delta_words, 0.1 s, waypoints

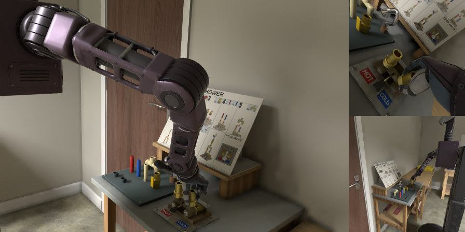R 77 456 808, 0 100 0, 56 0 83, 23, tips 12 21 104, 21 57 105, 6 58 105, -8 34 51, -17 33 47. Base. Camera 513, 1 23 97, 100 -6 0

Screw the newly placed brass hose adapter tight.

R right 0 cw 20 close 15t504522492i498489497m499487495r500500498l500500498 B500500500
